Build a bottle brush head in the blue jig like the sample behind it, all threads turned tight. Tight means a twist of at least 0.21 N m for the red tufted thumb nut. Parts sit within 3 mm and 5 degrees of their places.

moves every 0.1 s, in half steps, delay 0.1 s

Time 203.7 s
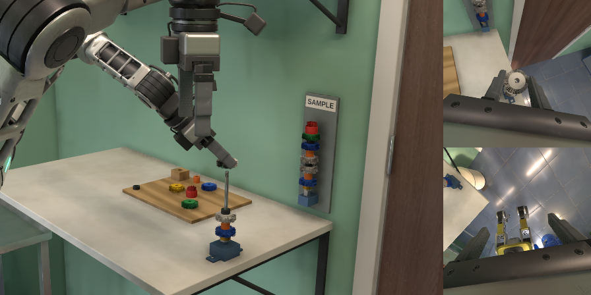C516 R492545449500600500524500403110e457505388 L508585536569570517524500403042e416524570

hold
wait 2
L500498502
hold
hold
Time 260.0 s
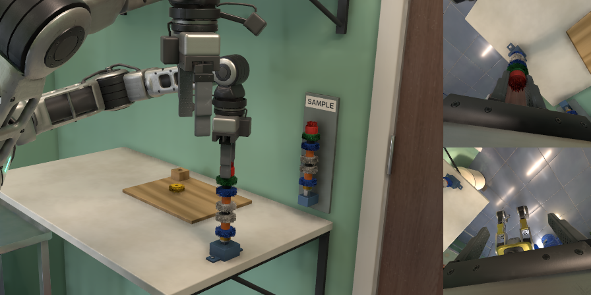C516 R492545449500600500524500403110e457505388 L506592535500600500530501595029e442553565

L500500500500614498500
L502500500500614500500
L502500500500614500500e500496498
L500500500500614500500
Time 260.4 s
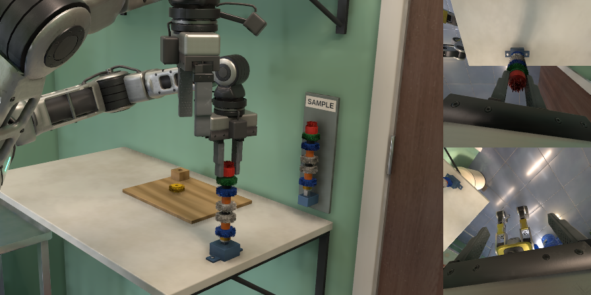C516 R492545449500600500524500403110e457505388 L506592535499600500591501542029e443554565

L500500500500614498500
L500500500500614498500
L500500500500614500500
L500500500500616500500e500498500
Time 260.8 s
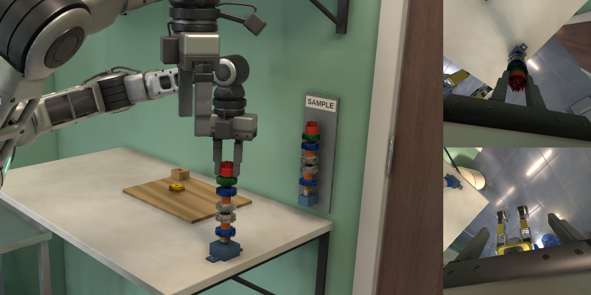C516 R492545449500600500524500403110e457505388 L506592535500600500592500461029e443554565

L500500500500616500500
L500500500500614500500
L500500500500614500500
L500500500500606500500e500500500
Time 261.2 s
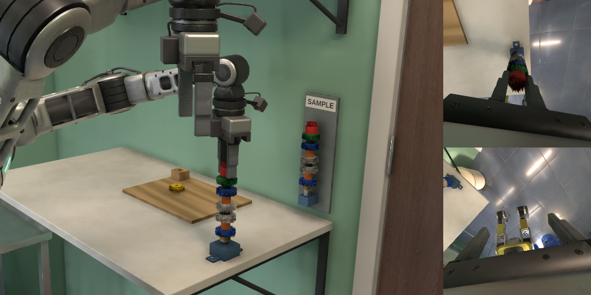C516 R492545449500600500524500403110e457505388 L506592535500600500533500406029e443555565

L500500500500568500500
L500500500500526500500
hold
hold
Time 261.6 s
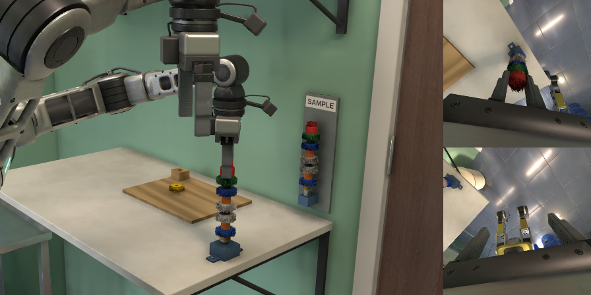C516 R492545449500600500524500403110e457505388 L506592535500600500493500400029e443555565

L500498500500496500513
L500498500500486500500
L500496500500448500500
L500498500500410500500
L500500500500392500500e500496500
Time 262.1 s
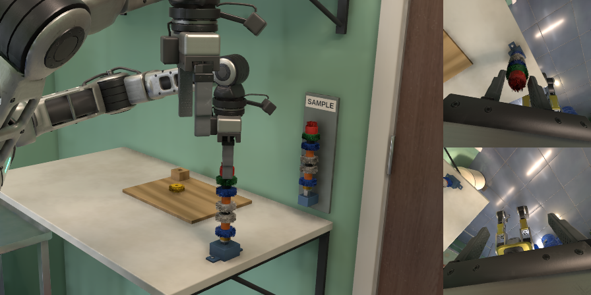C516 R492545449500600500524500403110e457505388 L506591535500600500509500400042e443555565

L500502500500388500500
L500500500500388500500
L500500500500388500500e498494500
L500500500500388500500
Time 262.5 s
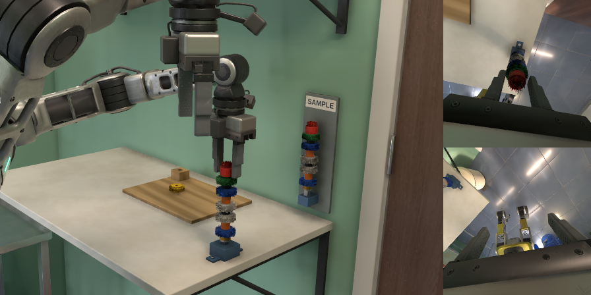C516 R492545449500600500524500403110e457505388 L506591535500600500578500438042e443555565

L500500502500386500500
L500500502500386500500
L500500500500388500500e500494500
L500500500500388500500
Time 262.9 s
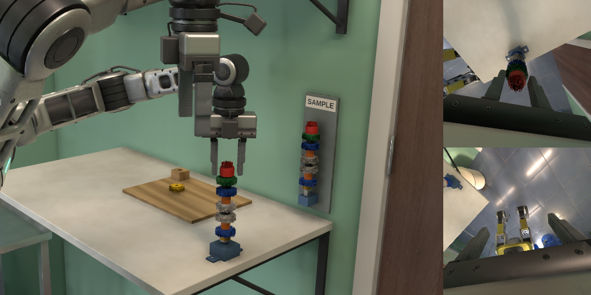C516 R492545449500600500524500403110e457505388 L506591536500600500599500515042e443554565

L500500500500388500500
L500500500500388500500e498494500
L500500500500388500500
L500498500500388500500
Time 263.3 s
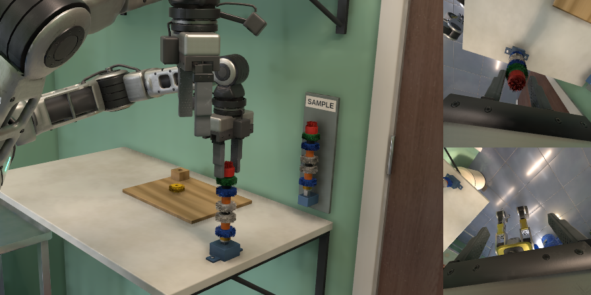C516 R492545449500600500524500403110e457505388 L506591535500600500556500583042e442553565

L500500500500386500500
L500502500500386500500e500494500
L500502500500388500500
L500498500500388500500
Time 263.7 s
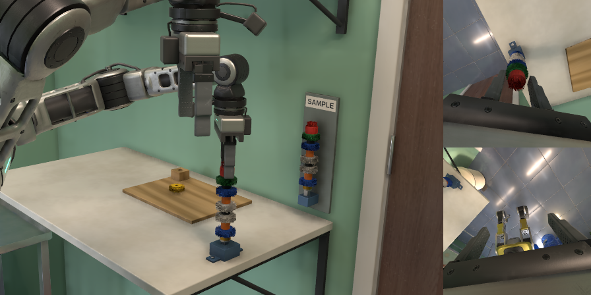C516 R492545449500600500525500403110e457505388 L506591535500600500477500597042e442552565

L500500500500388500500e498494500
L500500500500388500500
L500500500500388498500
L500500500500388498500e498496502
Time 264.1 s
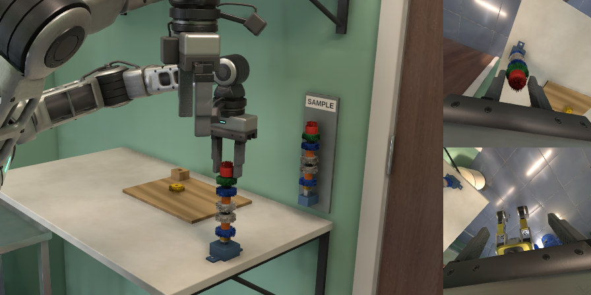C516 R492545449500600500524500403110e457505388 L506591535500600500413500550042e442551565

L500500500498388500500
L500500500498386500500e498490500
L500500500500394500470
L500498500500430500500
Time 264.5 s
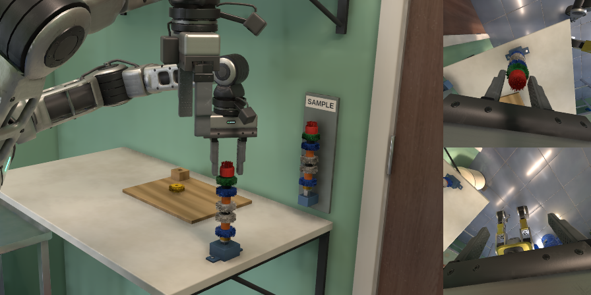C516 R492545449500600500524500403110e457505388 L506591535500600500405500470042e442550565

L500500500500476500500
L500500500500536500500
L500500500500586500500
L500500500500610500500e500502500
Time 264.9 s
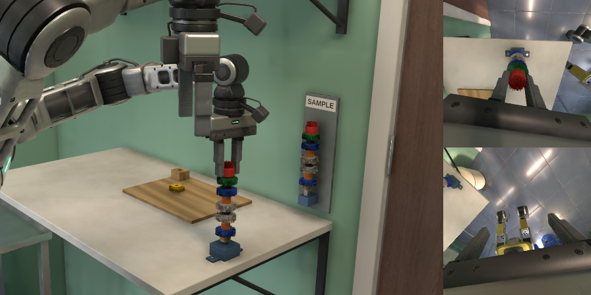C516 R492545449500600500524500403110e457505388 L506591536500600500412500452029e442550565

L500500500500614500500
L500500500500614500500
L500500500500614500500
L500500500500614500500e500500500
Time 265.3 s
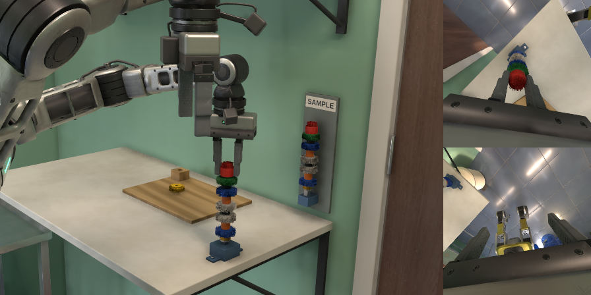C516 R492545449500600500524500403110e457505388 L506591535500600500405500531029e442551565

L500500500500614500500
L500500500502614500500
L500500500502614500500
L500500500500616500500
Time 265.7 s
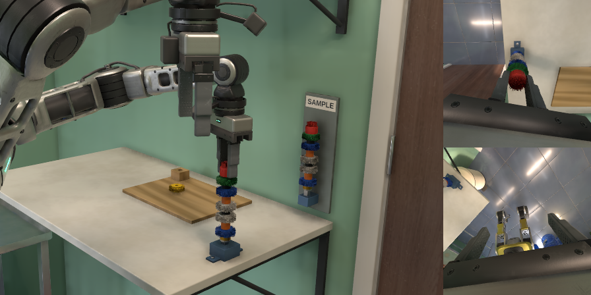C516 R492545449500600500524500403110e457505388 L506591535500600499459501591029e442552565

L500500502500616500500e500500500
L500500500502614500500
L500500500502614500500
L500500502500614500500
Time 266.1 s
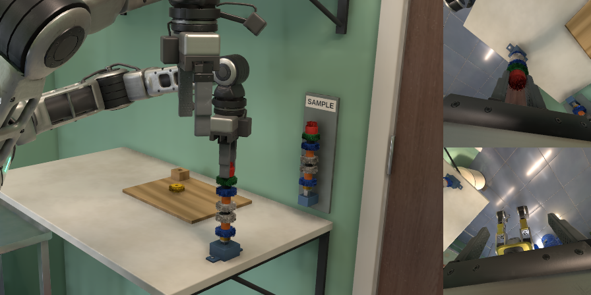C516 R492545449500600500524500403110e457505388 L506591535500600499540501592029e442553565

L500500502500614500500e498500502
L500500502500614498500
L500500500502614498500
L500500500502614498500
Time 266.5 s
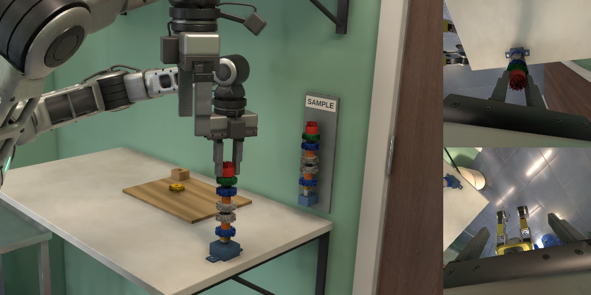C516 R492545449500600500524500403110e457505388 L506592535500600499595501532029e443554565

L502500500500614498500e500498500
L502500500500614500500
L502500500500614500500
L500500500500616498500
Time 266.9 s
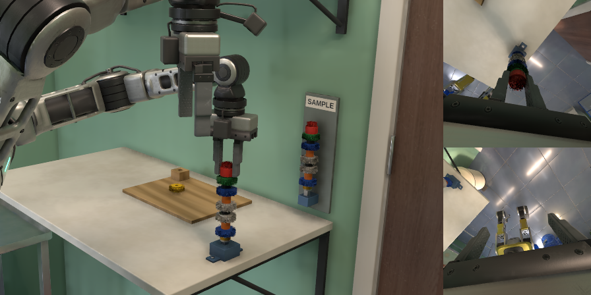C516 R492545449500600500524500403110e457505388 L506592535499600500587501451029e443554565

L500500500500616498500e498498502
L500500500500614500500
L500500500500606500500
L500500500500568500500
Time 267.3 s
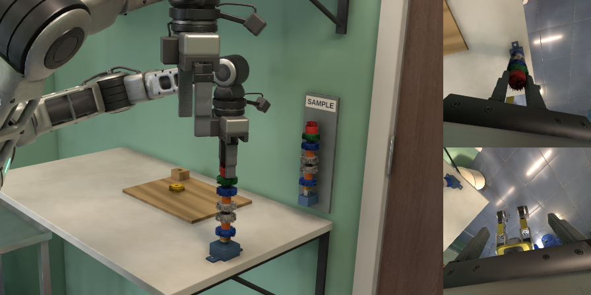C516 R492545449500600500524500403110e457506388 L506592535500600500522500402029e443555565

L500500500500526500500
hold
hold
L500498500500496500513
